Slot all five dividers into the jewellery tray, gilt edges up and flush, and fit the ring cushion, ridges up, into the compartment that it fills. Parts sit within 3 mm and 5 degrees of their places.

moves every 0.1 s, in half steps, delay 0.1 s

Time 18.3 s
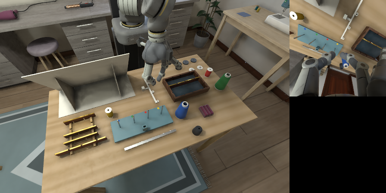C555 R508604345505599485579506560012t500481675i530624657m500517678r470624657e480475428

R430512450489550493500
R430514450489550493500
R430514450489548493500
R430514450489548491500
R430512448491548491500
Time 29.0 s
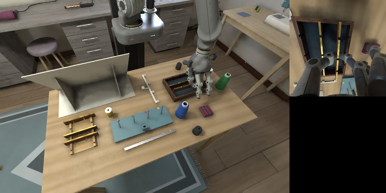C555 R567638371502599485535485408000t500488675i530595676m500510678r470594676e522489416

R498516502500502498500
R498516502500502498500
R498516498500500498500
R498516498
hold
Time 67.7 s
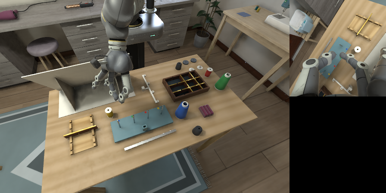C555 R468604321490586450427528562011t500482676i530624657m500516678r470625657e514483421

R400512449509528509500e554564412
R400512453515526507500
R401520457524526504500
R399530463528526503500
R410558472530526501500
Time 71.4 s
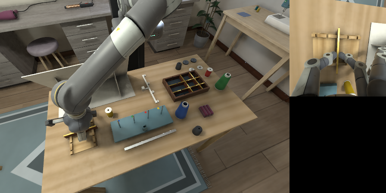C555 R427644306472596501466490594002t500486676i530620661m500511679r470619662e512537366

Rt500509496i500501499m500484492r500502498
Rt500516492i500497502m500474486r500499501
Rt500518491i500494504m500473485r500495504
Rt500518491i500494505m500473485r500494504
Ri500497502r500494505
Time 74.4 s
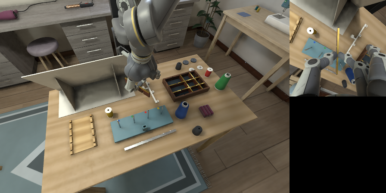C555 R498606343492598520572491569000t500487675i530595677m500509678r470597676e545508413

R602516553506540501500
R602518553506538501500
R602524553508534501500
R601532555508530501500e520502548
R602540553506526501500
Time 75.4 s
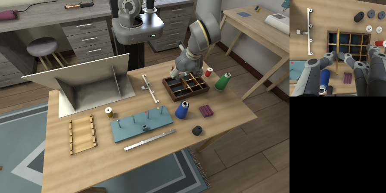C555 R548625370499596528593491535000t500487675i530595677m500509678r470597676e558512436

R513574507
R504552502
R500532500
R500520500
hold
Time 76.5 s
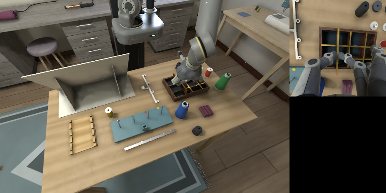C555 R550634370500596528593490535000t500487675i530607670m500509678r470609669e562518435

Ri500511493r500511492
Ri500511492r500510492
Ri500508493r500504497
hold
hold
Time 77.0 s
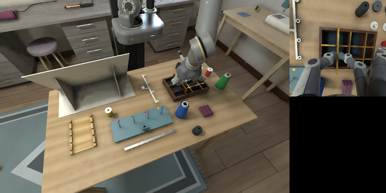C555 R550634370500596528593490535000t500487675i530619662m500509678r470620662e562518435

R496518502498504500500
R494522503496506498500
R496520502494502497500
R498518502494500497500
R500516502496502500500
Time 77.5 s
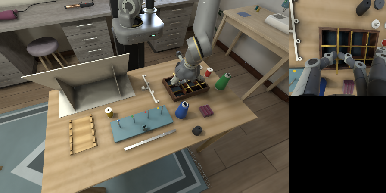C555 R549636371502597525594489533000t500487675i530618662m500509678r470621661e562518436

hold
R500514500500498500500
hold
hold
hold
R500514502502502500500
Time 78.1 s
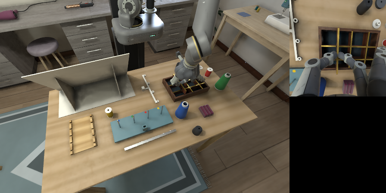C555 R550636371502597524594490534000t500487675i530618662m500509678r470621661e562518437

R498516504
R500518502504498502500
R502518502506498503500
R500518500
R496516498502504500500
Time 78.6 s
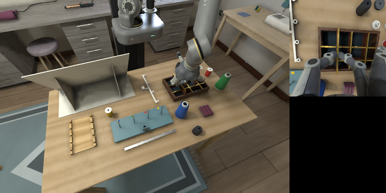C555 R550637371501596527594490533000t500487675i530618662m500509678r470621661e562519435

R498518498502502500500
R500518498
R500516498502498500500
hold
R500514500
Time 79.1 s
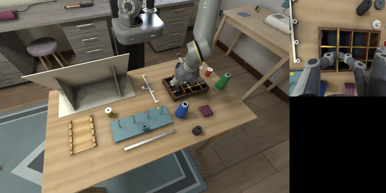C555 R549638371501596529594489533000t500487675i530618662m500509678r470621661e562520433

hold
R500514500
R500520500
R500526500
R500532500
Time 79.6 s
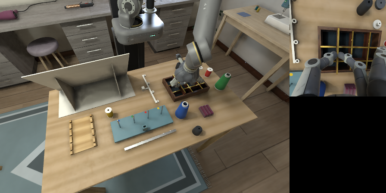C555 R549640371501596529594489533000t500487675i530618662m500509678r470621661e563521433

R500534500
R500532500
R500528500
hold
hold
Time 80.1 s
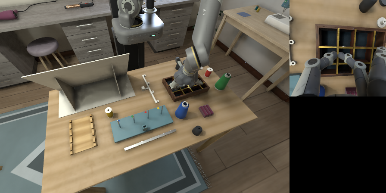C555 R550644371501596529594489533000t500488675i530618662m500509678r470621661e564523431

R500516500
hold
Rt500513494i500503497m500479490r500503497
Rt500504498i500501499m500493497r500501499
R500514500t500499500i500501500m500501500r500500501
Rt500498500m500502500
Rt500497500m500503500
Rt500496500i500501500m500503500
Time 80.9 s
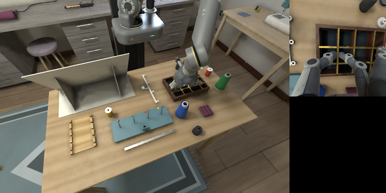C555 R550644371501596529594489533004t500485675i530618663m500512678r470620661e564523431

Ri500501500
Ri500501500m500503500r500502498
Ri500503497m500503500r500503497
Rt500499501i500505496r500504496
R500512500i500505496
R500504500
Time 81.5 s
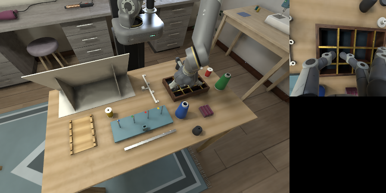C555 R550644371501596529594489533011t500482675i530619662m500516678r470619662e564523431

R500494500t500499500r500503497e499494508
R498488500i500502498
R498488500r500503497
R500492500r500507494
R500496500
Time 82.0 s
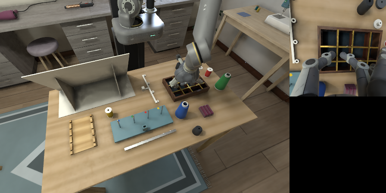C555 R549638371501596529594489533013t500481676i530624657m500517678r470617664e563520433

R500504500
R500510500
hold
hold
R505482494498502502500t500492500m500509500
R513454485494502501500t500483500m500517500
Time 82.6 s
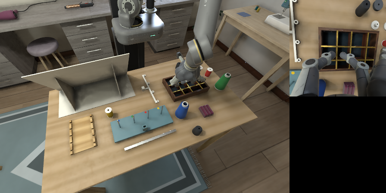C555 R550636371500596529594490533013t500481676i530625657m500517678r470624658e561518435

R540462461490502501500t500476500m500524500
R566486436488504501500t500479500m500520500
R587504423484504503500e517532487
R591512426482504502500e523542490
R589514426482506500500e520542482
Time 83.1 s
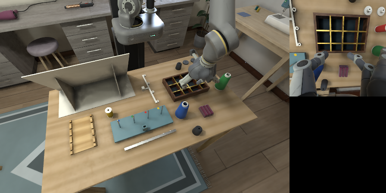C555 R566626356499599517595496531063t500456676i530625657m500542678r470624658e563521434

R582516419482506498500e516542473
R560522413484504499500
R534532417486504499500
R513550441488502497500
R503562470490502497500
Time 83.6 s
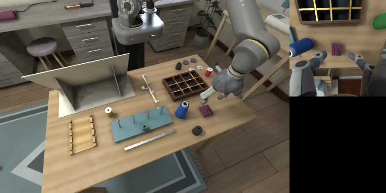C555 R582629334499600504596500526065t500454676i530625657m500543678r470624658e566532423

R501552492
R498536498
hold
R498516500
hold
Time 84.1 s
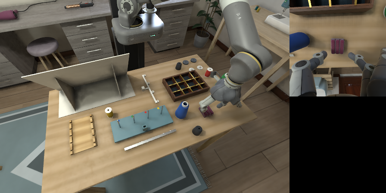C555 R582637331500600500597500526066t500454676i530625657m500543678r470624658e567536423

hold
hold
R495526512500498500500
R492538521
R494548518498498500500
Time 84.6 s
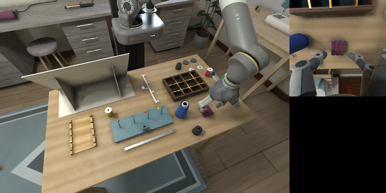C555 R581639334500600500596500527066t500454676i530625657m500543678r470624658e568536425

R499550508498496500500
R500544502
R500530500
R498520500
hold
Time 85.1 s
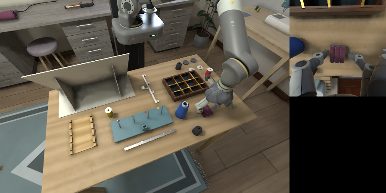C555 R581646335500600500596500528066t500454676i530625657m500543678r470624658e569539425

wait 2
Rt500508500m500492500
Rt500512500m500488500
Rt500508500m500493500
Rt500506499i500498502m500492498r500499500
Rt500501500i500500499m500497500r500501499
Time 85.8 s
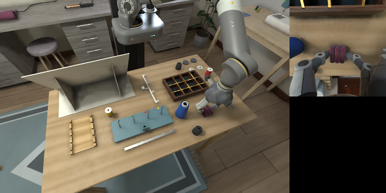C555 R581646335500600500596500528049t500463676i530625657m500535678r470624658e569539425

Rt500507499i500498502m500490498r500499500
Rt500514497i500494505m500480495r500498501
Rt500521494i500492506m500471490r500494505
Rt500519494i500492506r500494505
Ri500492506m500473491r500495504
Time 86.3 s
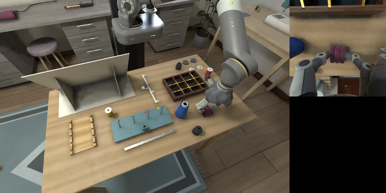C555 R581646335500600500596500528044t500465676i530617663m500532678r470615665e569539425

Rt500517496i500492505m500474492r500495503
Rt500516496i500492505m500475493r500496503
Rt500515496i500492505m500476493r500497502
R500508500i500492505m500477493r500496503
R500498500t500514496i500492505r500498501
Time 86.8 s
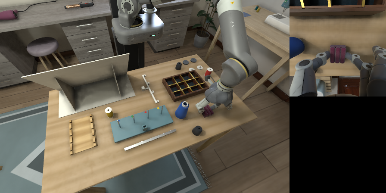C555 R581646335500600500596500528044t500465675i530606670m500533678r470609669e569539425

R500482500500494500500i500491504m500478493
R498468502500486500500i500493503
R491454507502476500500i500495502r500497501e493470515
R480444518502462502500r500496502e490458525
R469454533500452502500r500495503e489452537
